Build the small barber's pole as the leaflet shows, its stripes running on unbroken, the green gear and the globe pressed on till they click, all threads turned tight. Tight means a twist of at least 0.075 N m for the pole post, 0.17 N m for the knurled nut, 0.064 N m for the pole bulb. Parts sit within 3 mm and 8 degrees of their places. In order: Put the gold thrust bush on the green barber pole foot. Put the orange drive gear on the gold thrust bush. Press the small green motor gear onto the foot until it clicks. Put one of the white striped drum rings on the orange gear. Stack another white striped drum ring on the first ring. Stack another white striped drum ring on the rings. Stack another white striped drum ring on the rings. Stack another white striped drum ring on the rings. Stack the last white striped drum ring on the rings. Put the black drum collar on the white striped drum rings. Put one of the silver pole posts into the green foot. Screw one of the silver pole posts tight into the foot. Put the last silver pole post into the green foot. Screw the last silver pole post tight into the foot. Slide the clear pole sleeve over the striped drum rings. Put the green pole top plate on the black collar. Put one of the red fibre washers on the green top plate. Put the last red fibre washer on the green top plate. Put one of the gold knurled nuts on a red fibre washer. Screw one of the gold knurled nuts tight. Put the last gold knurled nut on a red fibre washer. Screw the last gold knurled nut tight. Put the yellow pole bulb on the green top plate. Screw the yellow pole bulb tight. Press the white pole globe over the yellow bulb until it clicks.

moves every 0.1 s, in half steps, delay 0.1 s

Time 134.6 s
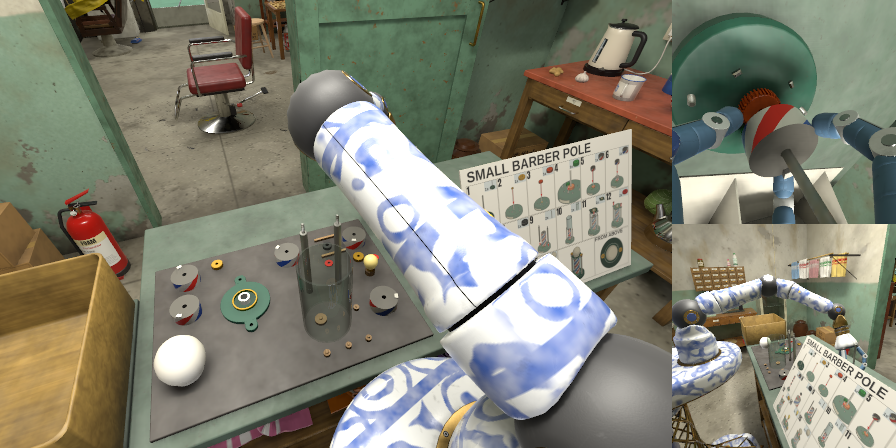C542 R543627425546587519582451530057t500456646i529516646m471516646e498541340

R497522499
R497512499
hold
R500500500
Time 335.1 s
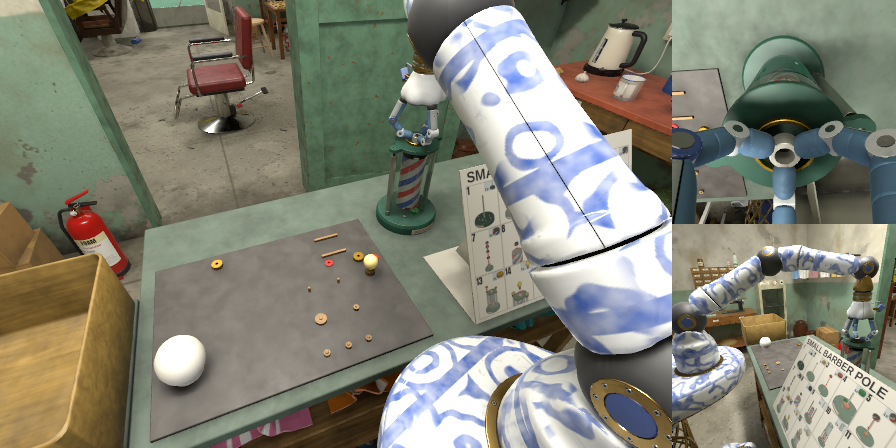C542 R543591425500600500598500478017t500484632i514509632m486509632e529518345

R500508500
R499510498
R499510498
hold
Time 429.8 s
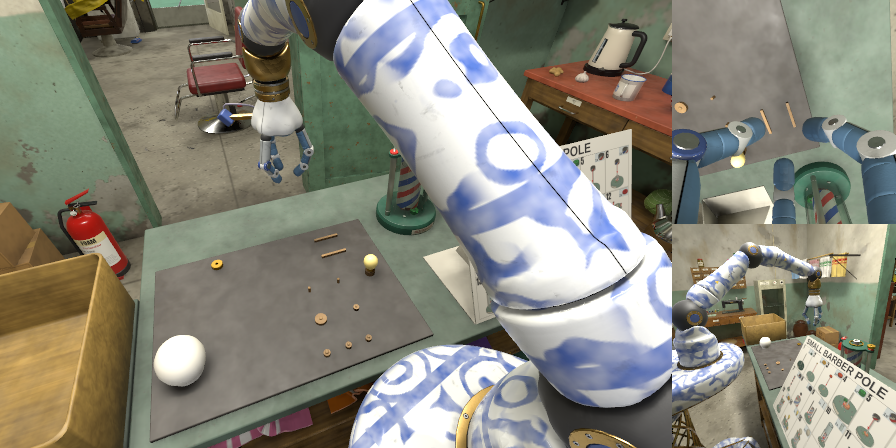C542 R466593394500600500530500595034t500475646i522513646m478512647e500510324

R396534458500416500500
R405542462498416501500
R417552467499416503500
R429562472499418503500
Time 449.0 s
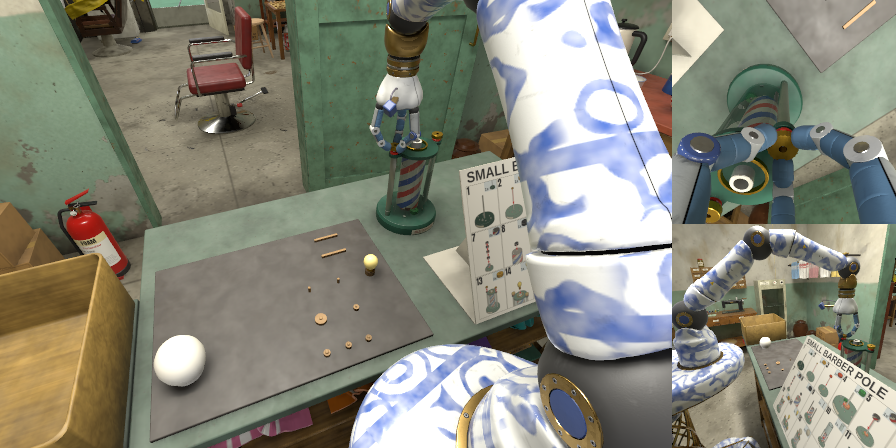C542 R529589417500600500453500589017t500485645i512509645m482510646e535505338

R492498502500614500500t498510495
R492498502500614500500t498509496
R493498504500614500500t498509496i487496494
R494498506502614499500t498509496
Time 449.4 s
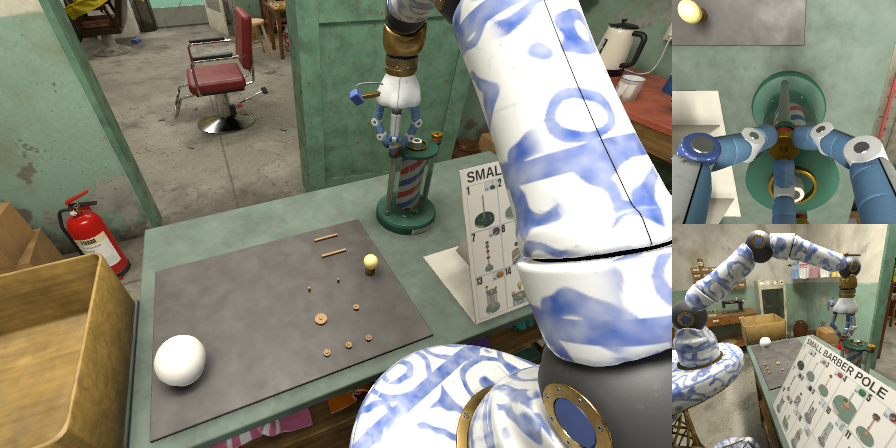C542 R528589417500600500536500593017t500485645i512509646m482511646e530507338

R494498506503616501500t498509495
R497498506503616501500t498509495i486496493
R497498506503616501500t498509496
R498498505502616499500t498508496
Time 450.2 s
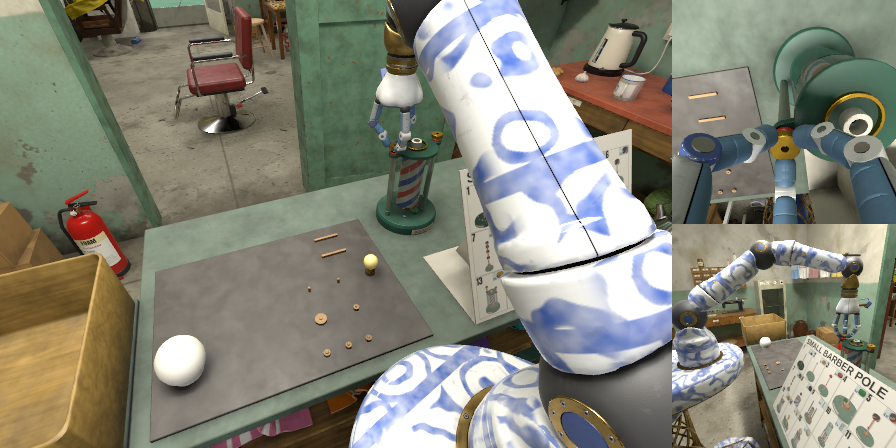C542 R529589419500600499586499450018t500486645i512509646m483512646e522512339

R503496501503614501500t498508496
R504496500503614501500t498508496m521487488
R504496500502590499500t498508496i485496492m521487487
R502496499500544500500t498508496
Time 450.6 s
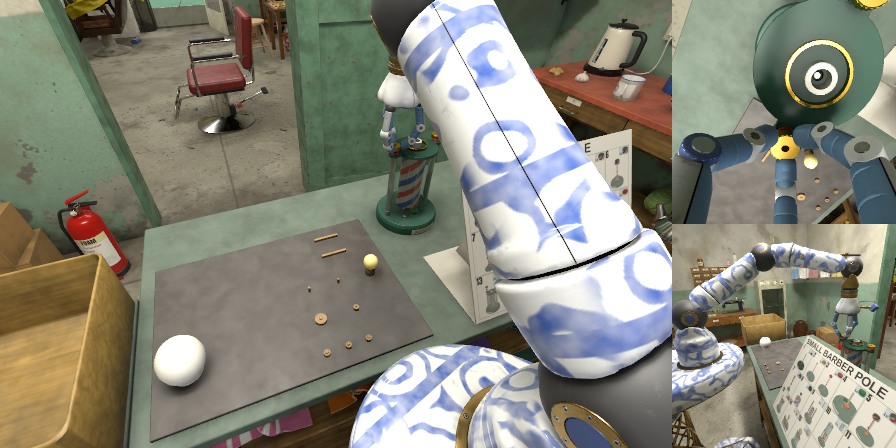C542 R530589418500600500531500405018t500486645i513510646m483512646e519513339

R501496502500512500500t498508496
R501496502t498508496m521487487
Rt498508496
R500496500500498500500t499504498i492498497m511493495e493504499
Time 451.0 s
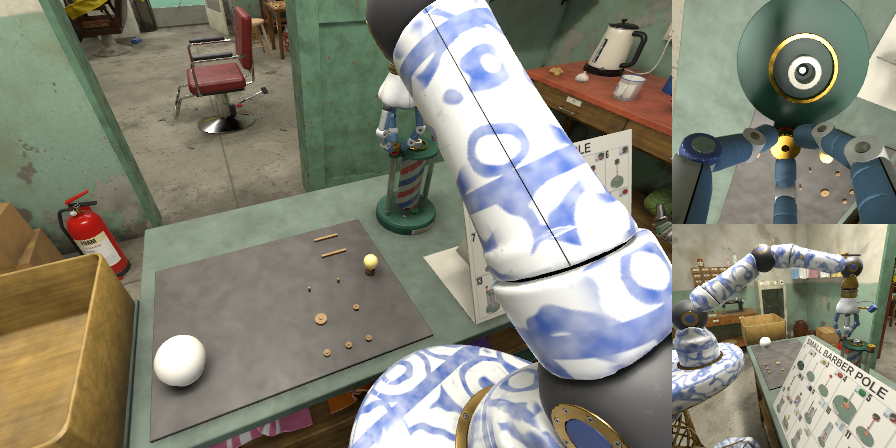C542 R530589418500600500520500402018t500486645i513510646m483512646e518514339

R499496498500494500500t500501500i499500500m500500501e492502498
R496496497500490500500t500499500i501501500m499501500e497496495
R497498495500488500500t500499500i501501500m499501500
R497500495500464500500t500498499i501501499m499501499
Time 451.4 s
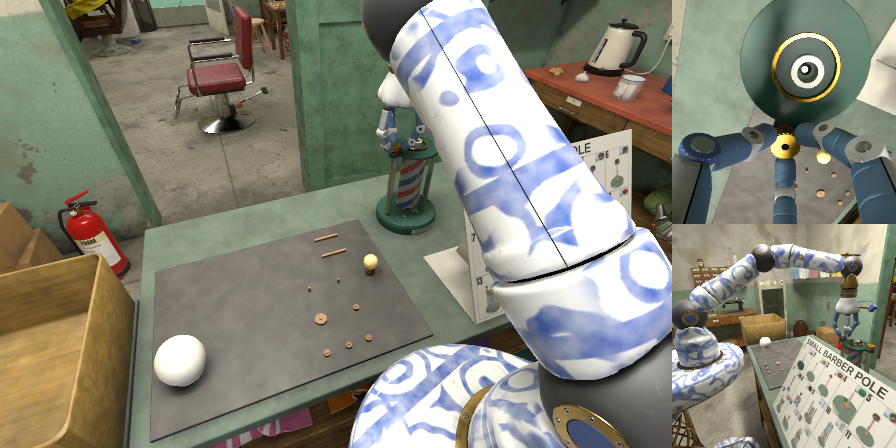C542 R530589418500600500526500403022t500484646i515510647m481512646e517513338

R496500497500424500500t500498499i502501499m498502499
R498500496498396501500t500498499i502502499m498501500
R499500498498386501500m500499500
R500500500500386500500m502499500
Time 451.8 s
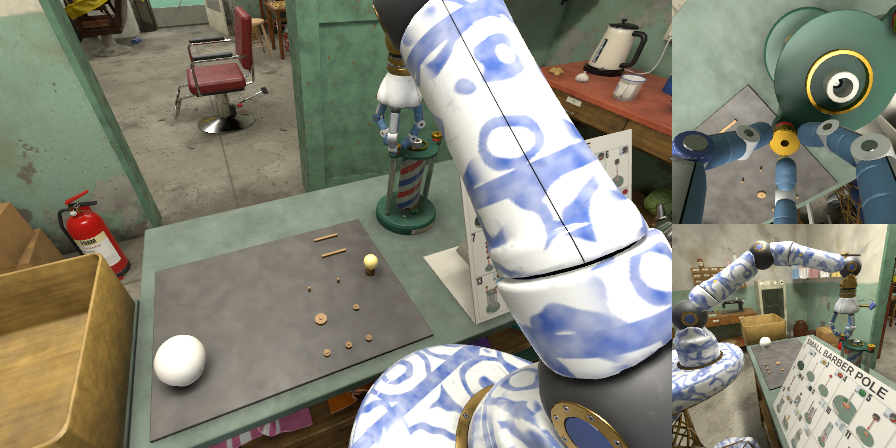C542 R529589417500600500582500442027t500481645i517512646m480513646e521511338

R500500500500386500500m502499500
R499500498500386500500t500499500i502500500
R500500500498386501500t500498501i502500501m499499501
R500498500498384501500t500497502i503499501
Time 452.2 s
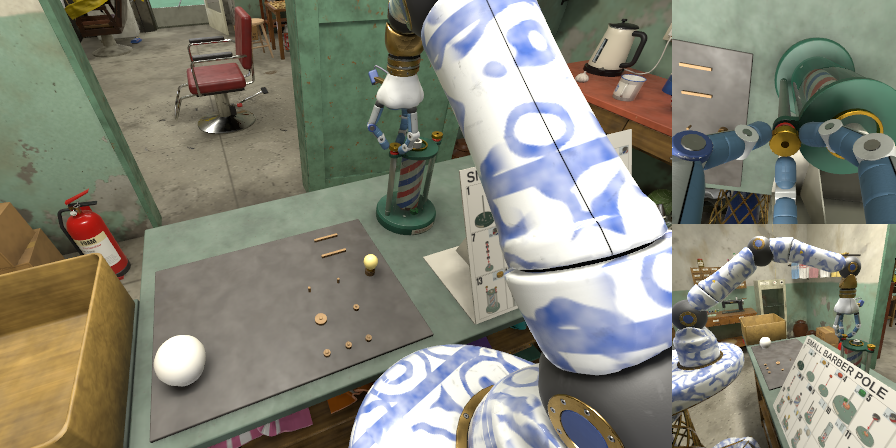C542 R529589417500600500597500524027t500480645i518513646m481512646e525508338

R502500499500386500500t500497501
R501500497500386500500m499500500
R499500498498388501500t500499500
R500500500498386501500
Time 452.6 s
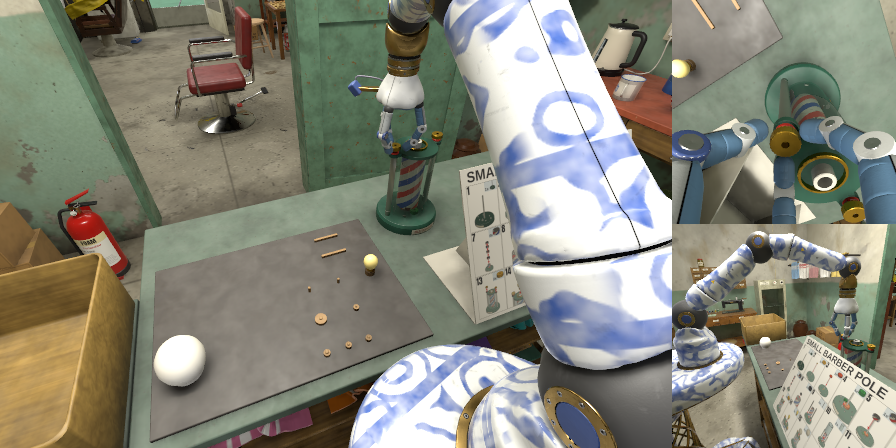C542 R529589417500600500546500589030t500477646i520512647m480512647e530507338

R500500500498386501500
R500500500500386500500
R500500500500386500500
R500500500498386501500
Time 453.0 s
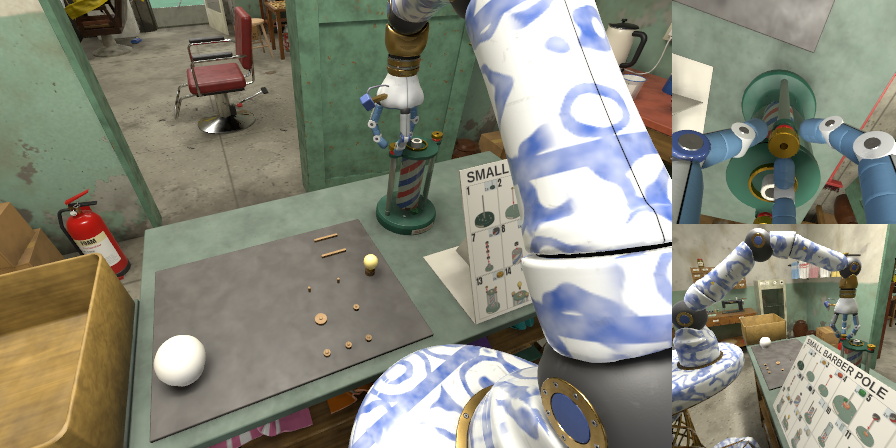C542 R529589417500600500463500593030t500477646i520512647m480512647e535506338

R500500500498386501500
R500500500498386501500
R500498500500386500500e513500502
R500500500500386500500
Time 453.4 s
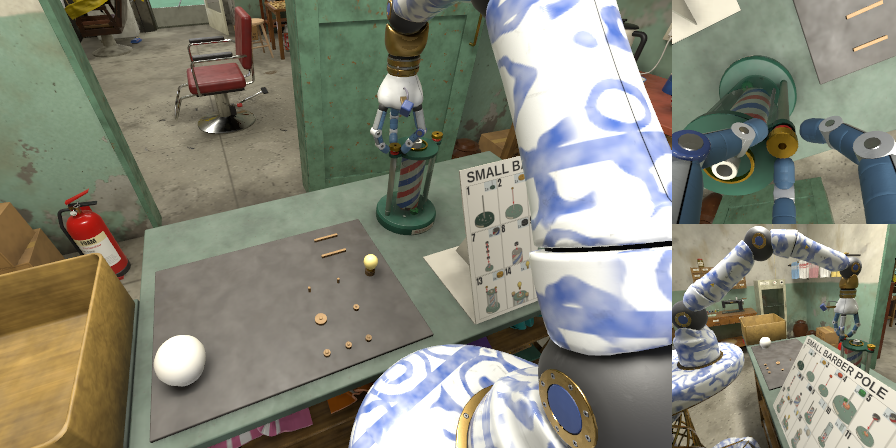C542 R529589417500600500405500533030t500477646i520512647m480512647e540506339

R498500501498386501500
R498500501498386501500
R500500500500386500500
R500500500500384500500
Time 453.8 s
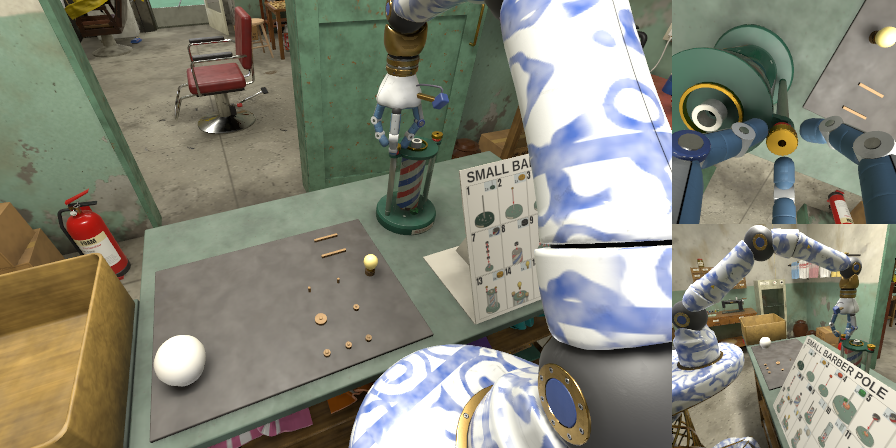C542 R529589418501600500413501450030t500477646i520512647m480512647e544506340

R500498500498384501500
R498500501498386501500
R497500499499386503500
R499500498501412502500
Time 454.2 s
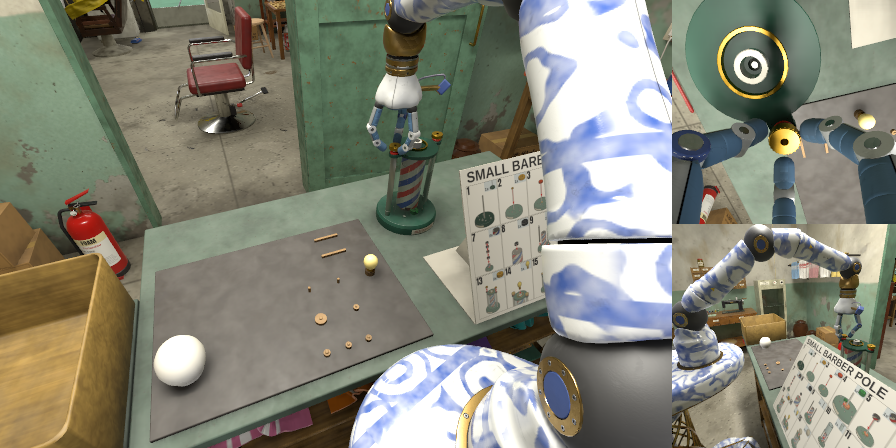C542 R529589418500600500481500402030t500477646i520512647m480512647e549507341

R500500500500458500500
R500500500500490500500
R500500500
R500498500500500500500
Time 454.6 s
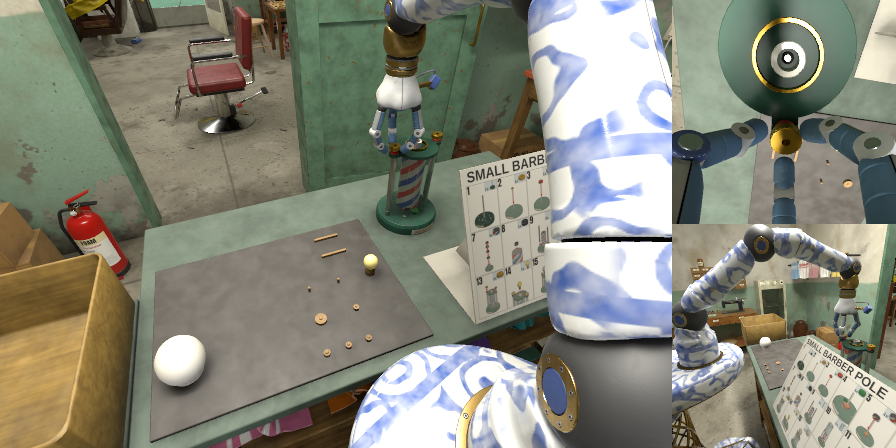C542 R529589418500600500500500400030t500477646i520512647m480512647e550507341

hold
hold
R502500499500506500500t500505500i496498500m504497500
R504500500500516500500
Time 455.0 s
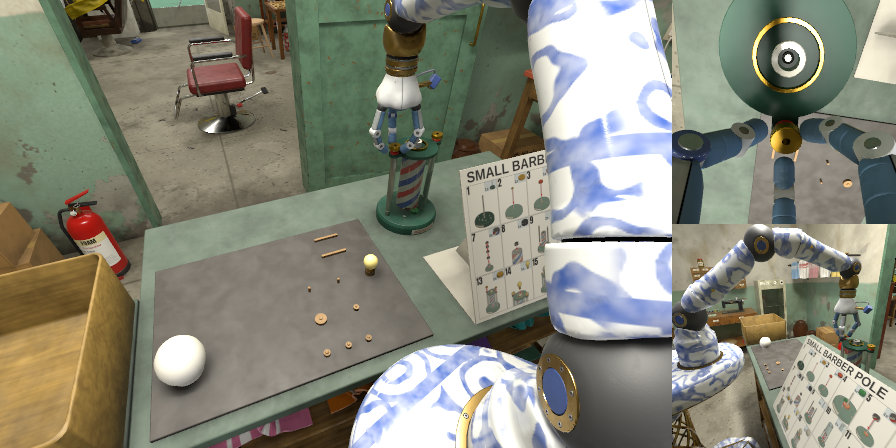C542 R529589418500600500499500400029t500478646i519511647m480512647e550507341

R503500501500532500500t500505500i496497500m504497500
R502500499500550500500t500501499i498499499m502499499
R500498500502578499500t500506497i492495496m508496496
R502498499502602499500t500511495i485492492m514492492
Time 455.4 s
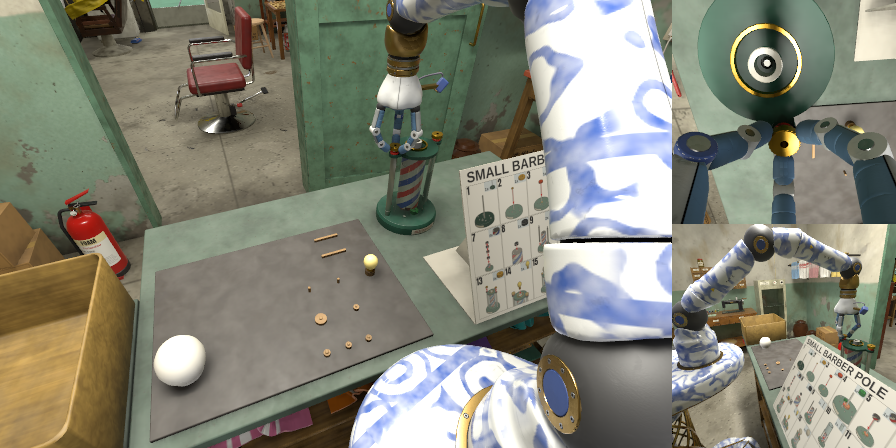C542 R530589418500600500461500408021t500481646i517509646m484509646e548507341

R502500499500612500500t500515493i481490489m517490490
R499498498500614500500
R499498498499614498500i482491490
R499498498501614497500m516491491
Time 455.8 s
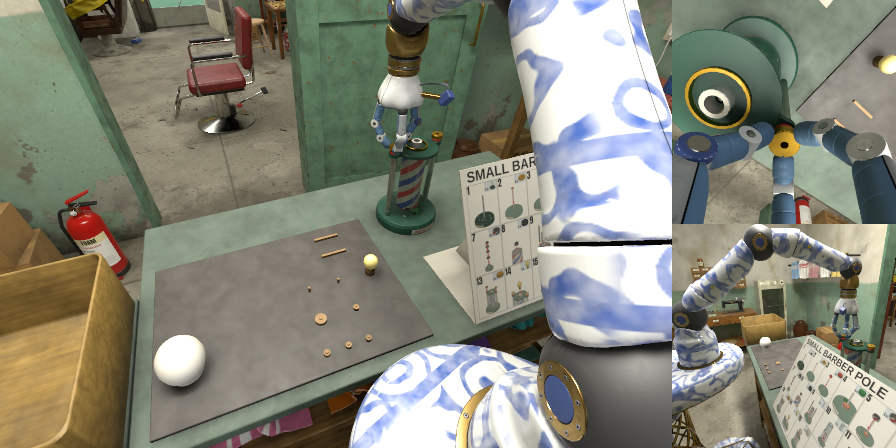C542 R530589418500600500405500468018t500483646i515508646m485508645e543506340

R499498498502614499500
R501498497502614499500
R499498498500614500500
R499498498500614500500
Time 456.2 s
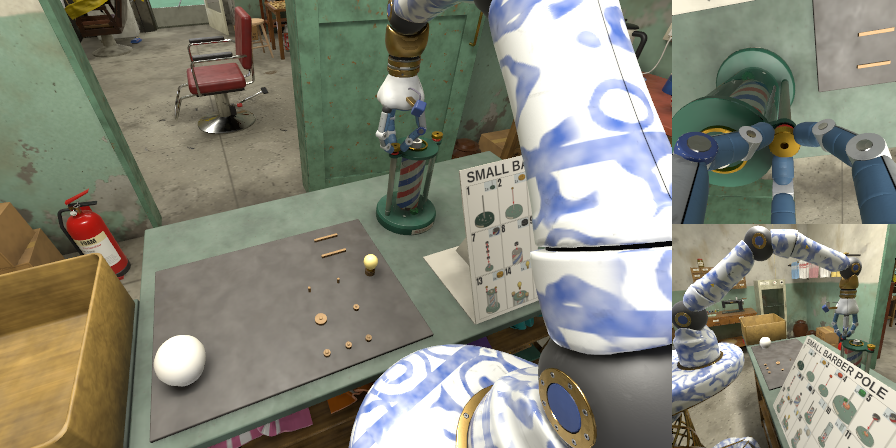C542 R530589418500600500413500550018t500483646i515509646m485508645e539506339

R499498498502616499500
R499498498502614499500
R499496498500614500500
R499496498500614500500
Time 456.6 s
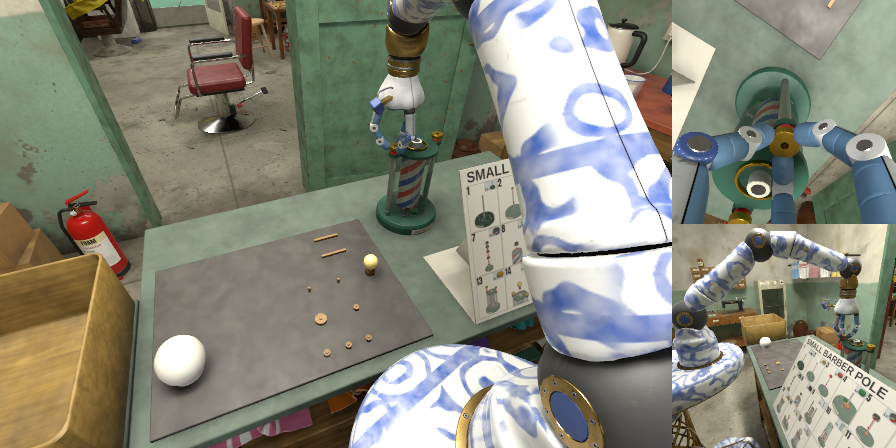C542 R530589417500600500481500598018t500483646i515509646m485508645e534506339

R500498500502614499500
R500496500502614499500
R500496500502614499500
R500496500502614499500
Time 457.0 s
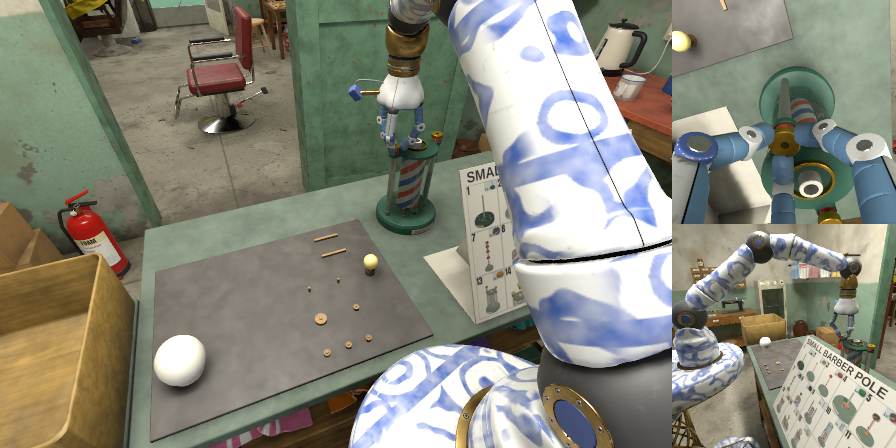C542 R530589417500600500561500579018t500483646i515509646m485508645e529507338

R500496500502614499500
R500496500500614500500
R500496500502614499500
R500496500502614499500
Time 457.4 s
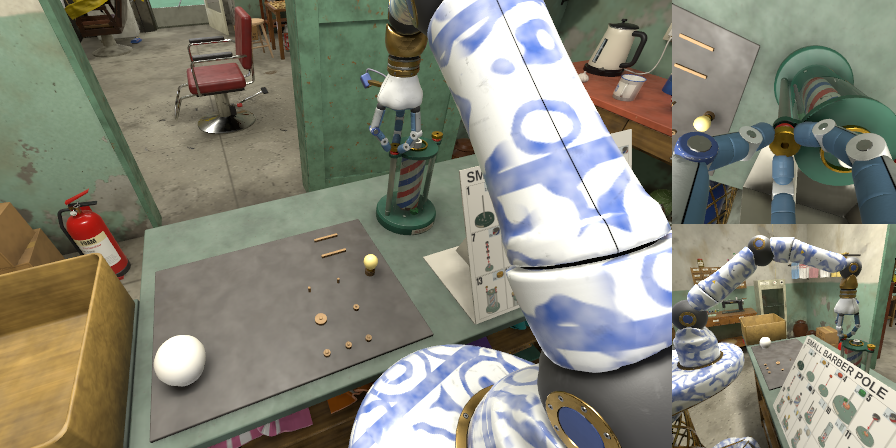C542 R529589417500600500600500506018t500483646i515509646m485508645e525509338

R500496500502614499500
R500496500502614499500
R502496499502616499500
R502496499502614499500e475514500
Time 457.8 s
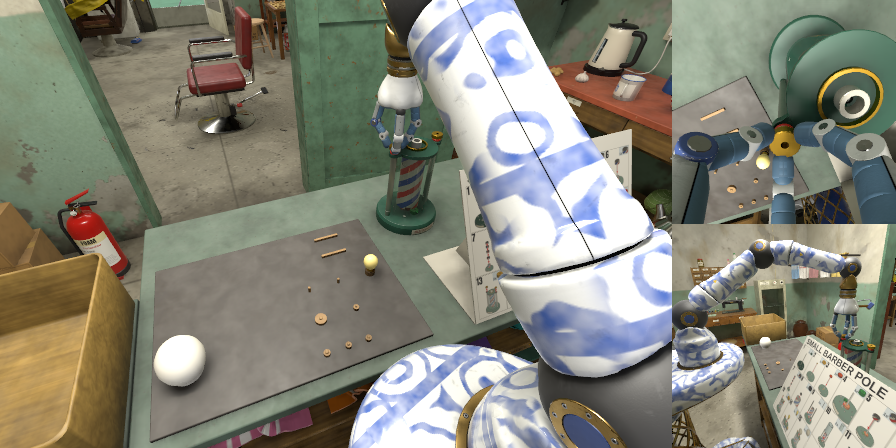C542 R529589417500600500570500428018t500483646i515509646m485508645e520511338

R502496499500612500500
R500494500500606500500
R502494499502568499500
hold
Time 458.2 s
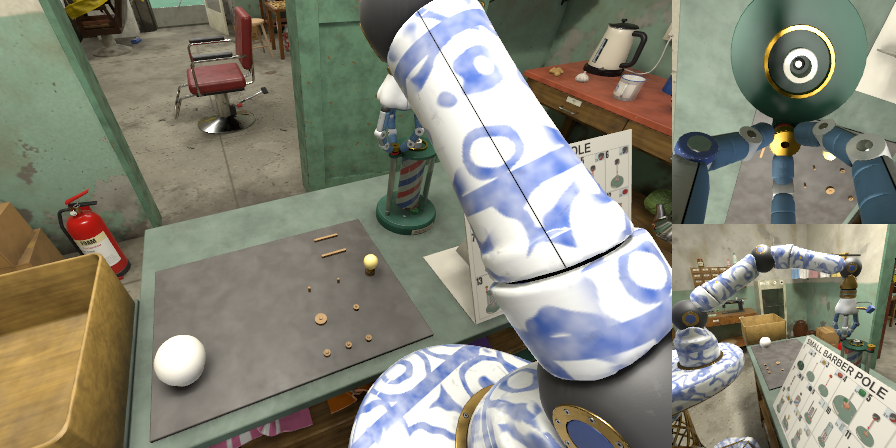C542 R530589418501600500507500400018t500483646i515509646m485508646e516514338

R500494500500504500500
hold
hold
R502494499500496500500t500510495i487492492m513494493
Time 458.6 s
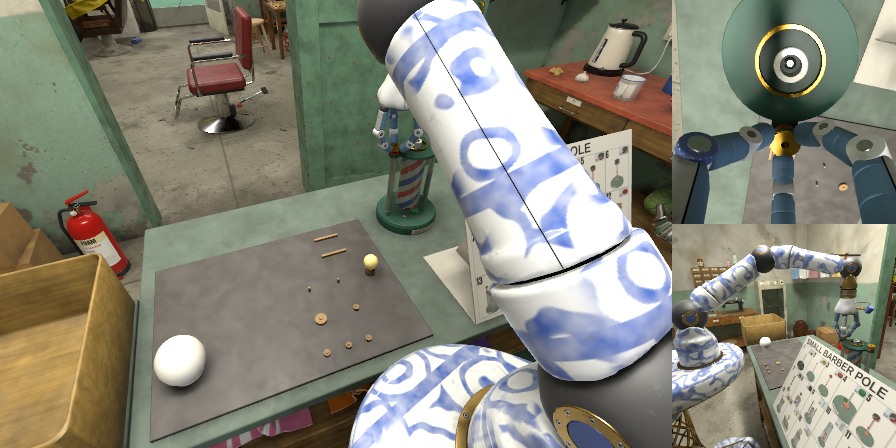C542 R529589418501600500505500400018t500483646i515509646m485508646e516514338

R500496500500492500500t500503499i495497498m504498498
R500496500500490500500t500499500i501500500m499500500
R500496500500480500500i501500500m499501500
R500496500500444500500t500498500i502500500m499501500
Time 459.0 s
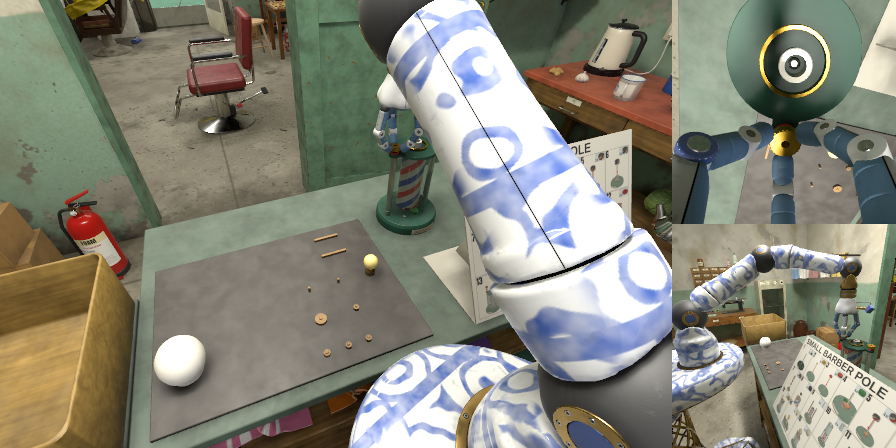C542 R529589418501600500514500401022t500482646i517510647m483508646e517514338

R502498499500404500500t500497500i502501500m499501500
R501502497500386500500m499501500
R499502498498382501500i501501499m499501499
R499500498498382501500t500499500i501501500m499501500
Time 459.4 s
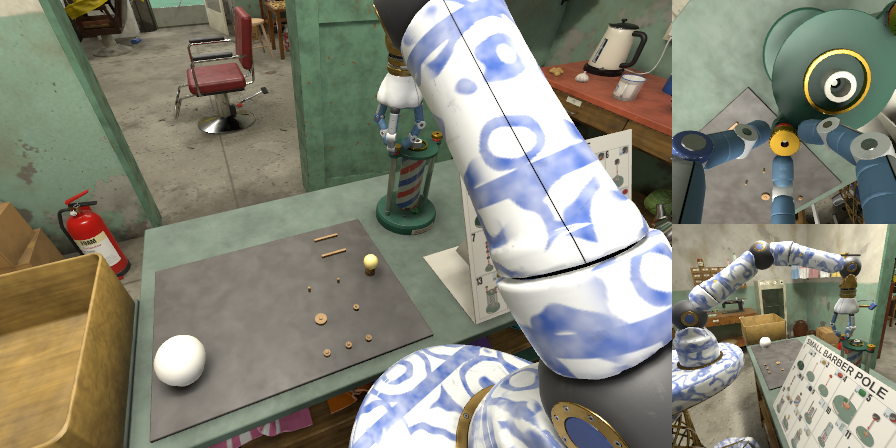C542 R529589417500600500580500440026t500479646i518511646m482509646e521511338

R500500500498382501500t500499500i502501500m498502500
R500500500500382500500t500498501
R500500500500382500500e515492499
R499498498498380501500
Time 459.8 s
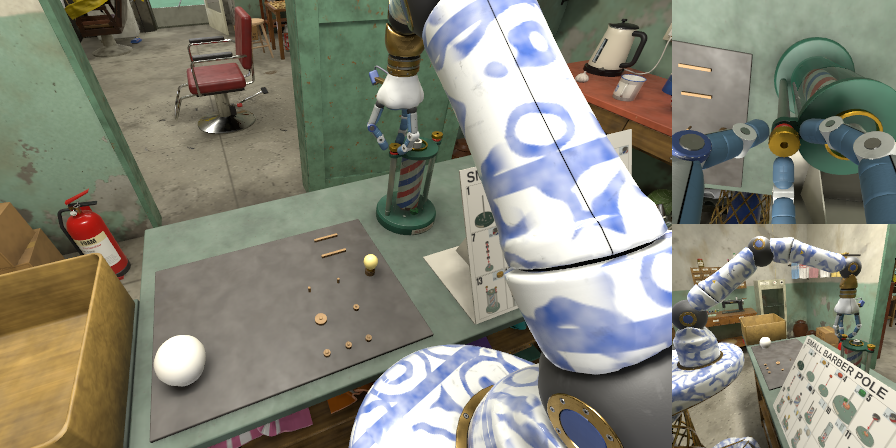C542 R529589418500600500597499523030t500477647i520512647m480511646e525509338

R501500497498382501500m500501501
R502500499498384501500
R500500500500382500500
R500500500500382500500
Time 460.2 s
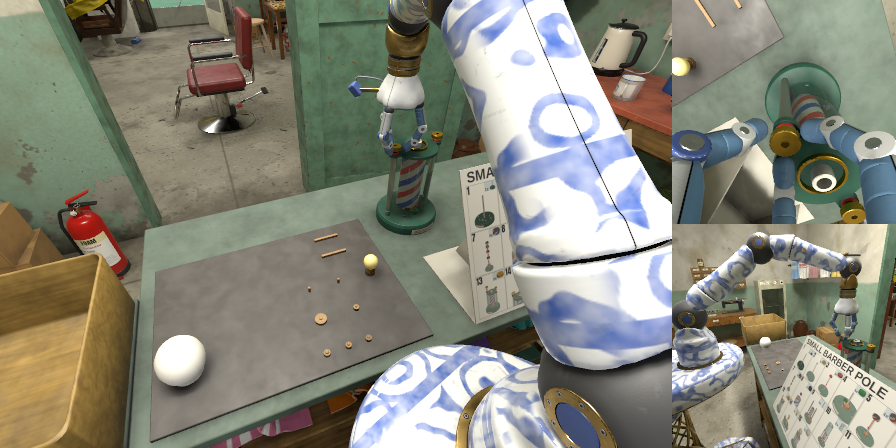C542 R529589417500600500544500590031t500477647i520512647m480512647e530507338

R502500499498382501500
R500500500498382501500
R500500500498382501500
R500500500498380501500
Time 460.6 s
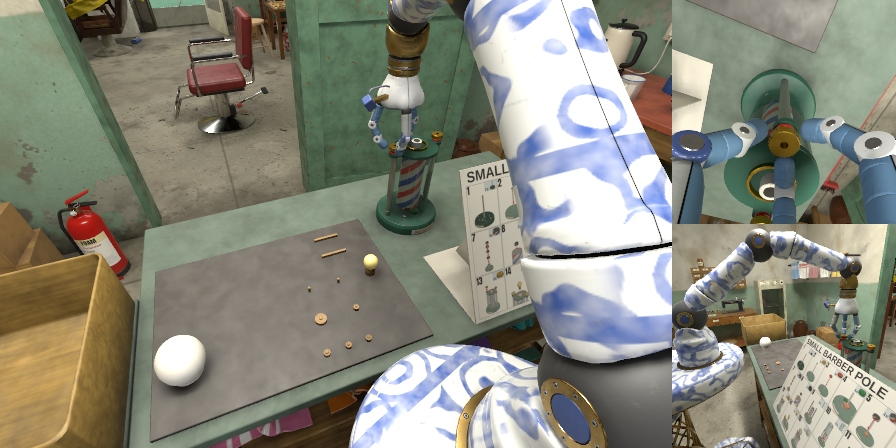C542 R530589417500600500458500591031t500477647i520512647m480512647e535506339

R502500499498382501500
R500500500500382500500
R500498500500382500500
R500498500498384501500
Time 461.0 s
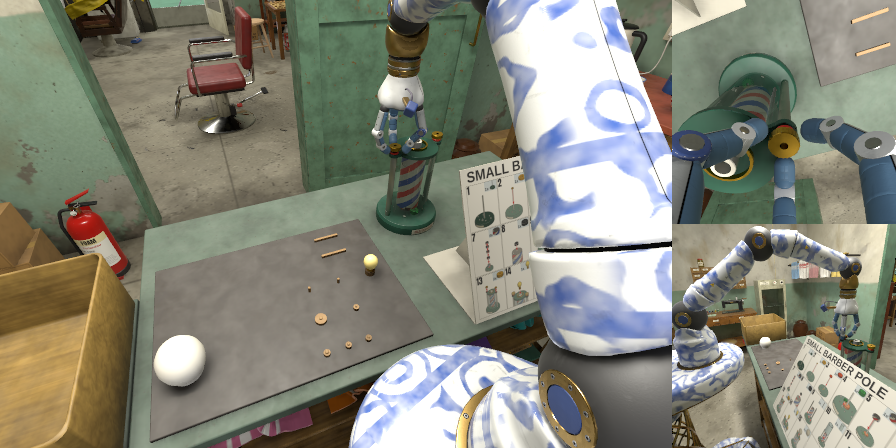C542 R530589417501600500403500525031t500477647i520512647m480512647e540506339

R500500500498384501500
R500500500498382501500
R500500500500382500500
R500500500500380500500
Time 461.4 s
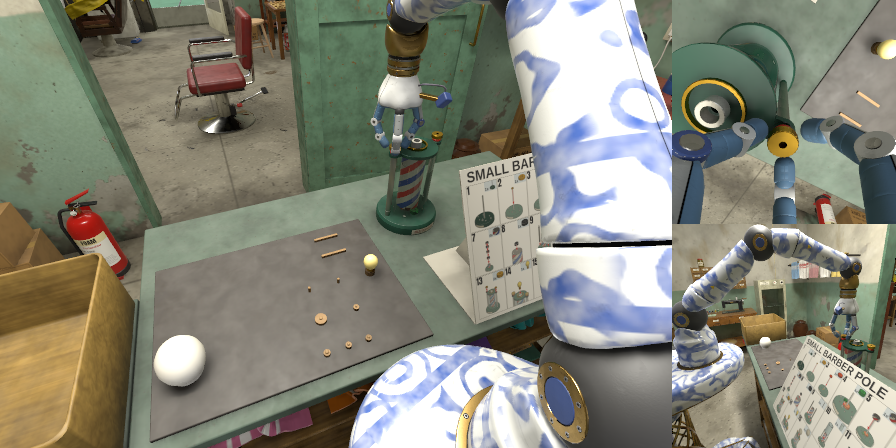C542 R530589418501600500418501442031t500477647i520512647m480512647e545506340

R500500500498380501500
R497500499498382501500
R498500501499392503500
R500500500501432502500
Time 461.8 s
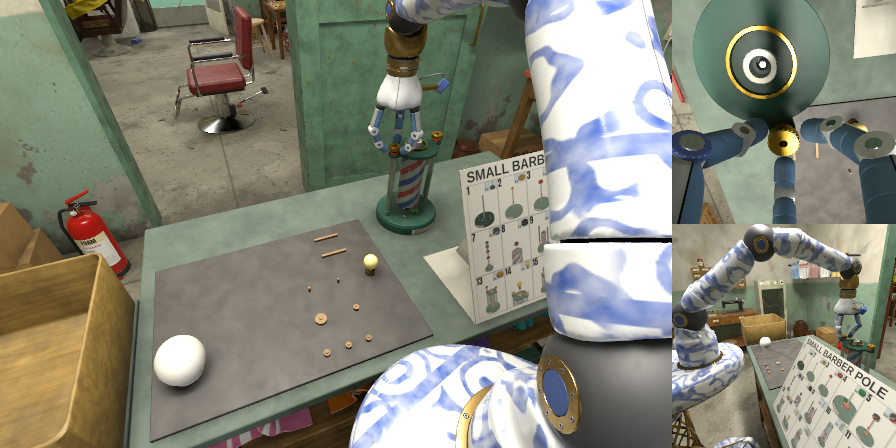C542 R530589418500600500491500400031t500477647i520512647m480512647e550508341

R500500500500474500500
hold
hold
R502500499500508500500t500504500i498498500m503498500
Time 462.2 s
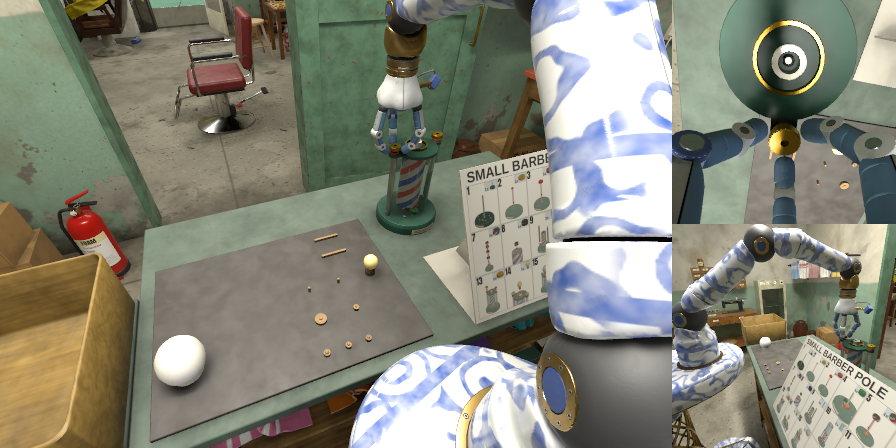C542 R529589418501600500502500400031t500477647i520512647m480512647e551508341

R502500499500516500500t500506500i496497500m505497500
R500498500500532500500m505497500
R501498502502550499500t500501500i496498500m504497500
R502500499502578499500t500505498i496498498m504497498
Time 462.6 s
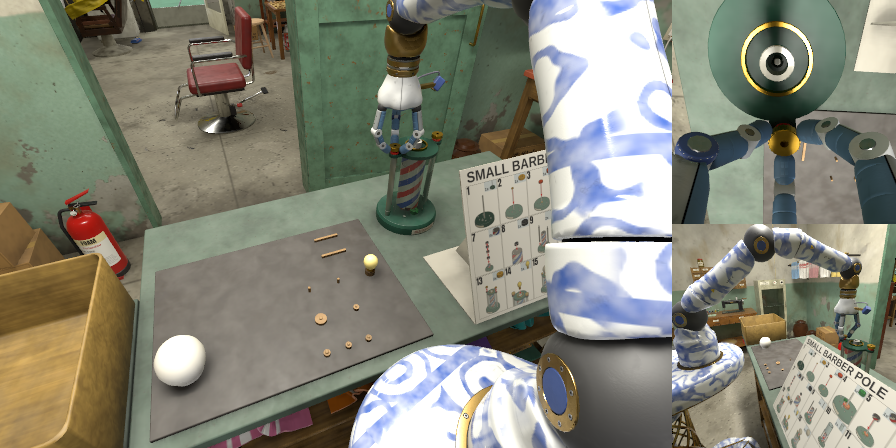C542 R530589418501600500479500402022t500481647i517510647m484510647e549507341

R499500498500602500500t500510495i489494494m511493493
R500500500500612500500t500515493i483490490m517489489
R502498499502614499500t500515492m517489489
R502498499502616499500i484491491m515488490
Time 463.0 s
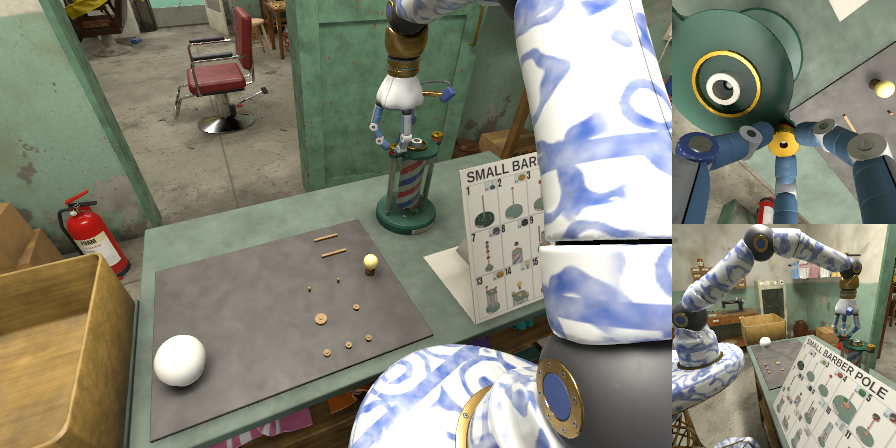C542 R530589418500600500415500447018t500483646i515509645m487510646e545506340

R502498499500614500500i485491491
R502496499500614500500
R501496497500614500500
R501496497502614499500
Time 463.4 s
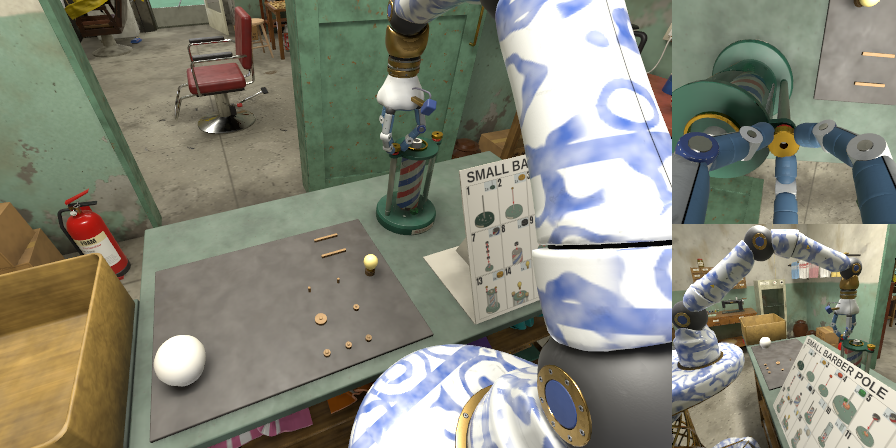C542 R530589418500600500404500529018t500483646i514509645m487510646e541506339

R501496497501616497500
R501496497500616500500
R501496497500614500500
R499496498500614500500
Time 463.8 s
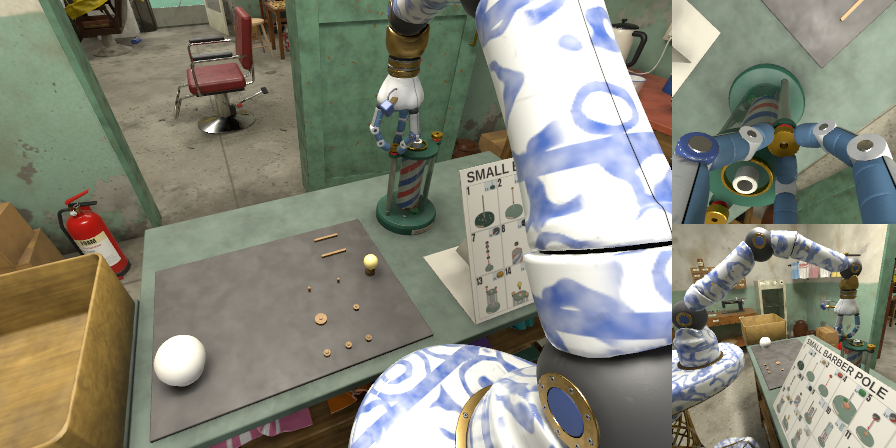C542 R530589418500600500459500591018t500483646i514509645m487510646e536506339

R499496498502616499500e469504496
R499496498502614499500
R499496498500612500500i486489491m515487490
R499496498500612500500
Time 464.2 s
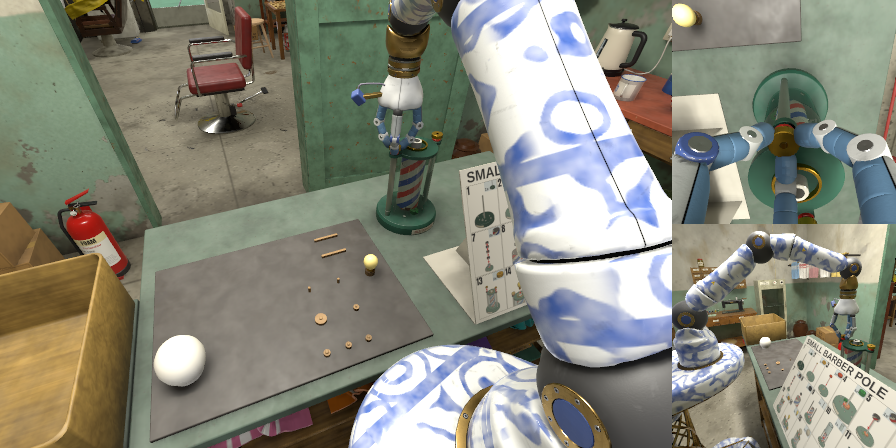C542 R530590418500600500542500591018t500483646i514509645m487510646e530507338

R499496498502614499500
R497496499502616499500
R497496499500616500500
R497496499500614500500
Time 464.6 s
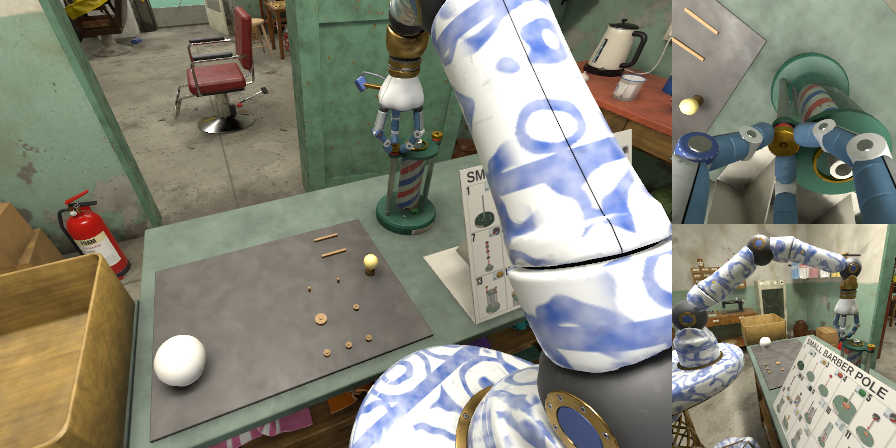C542 R530590417500600500596500527018t500483646i515509645m487510646e525509338

R497494499502614499500m514486490
R498494501502614499500
R498496501502614499500
R498494501502614499500
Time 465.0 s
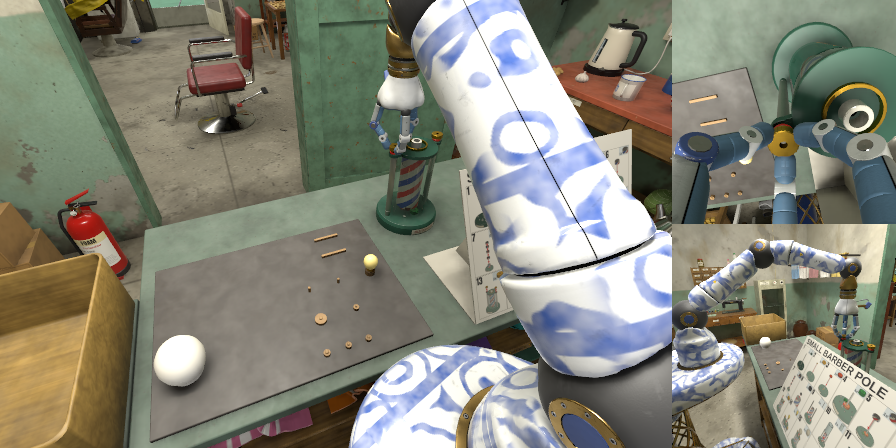C542 R530590417500600500584500445018t500483646i515509645m486509646e521511338

R498494501502614499500
R499494503500614500500
R499494503500608500500
R499494503502568499500
